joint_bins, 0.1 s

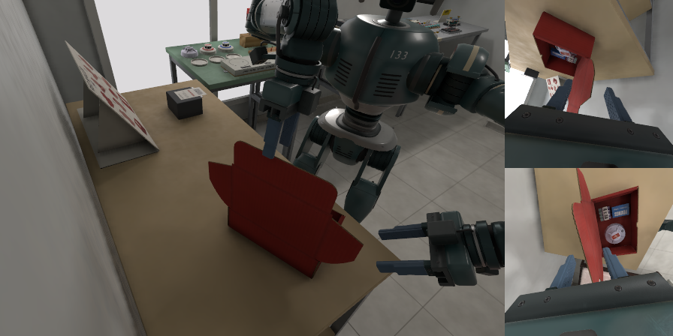R joints 111 2 -92 47 100 -98 -45, 584 -22 325, 14 0 -99, -99 0 -14, 52. L joints 88 53 -90 74 135 -64 -67, 571 219 198, 15 -76 -64, 97 23 -4, 60. Torso joints 393. Base. Camera 958 153 620, -65 -39 -66, -57 82 8

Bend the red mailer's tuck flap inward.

128 128 128 128 128 128 128 120 128 128 128 128 128 128 128 139 128 128 128 128
